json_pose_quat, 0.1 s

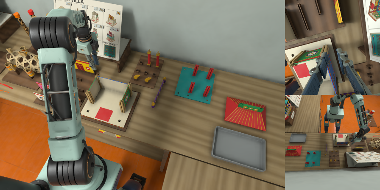R 548 231 968, 0 0 -100, 100 -1 0, 26. Base. Camera -15 -245 1745, 50 19 -85, 31 -95 -3
{"arm": {"position": [0.548, 0.231, 0.968], "rotation": [0.002, 0.710, 0.704, 0.000], "gripper": 0.026}, "base": [0.000, 0.000, 0.000]}

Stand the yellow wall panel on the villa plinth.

{"arm": {"position": [0.566, 0.290, 0.963], "rotation": [0.002, 0.710, 0.704, 0.001]}}
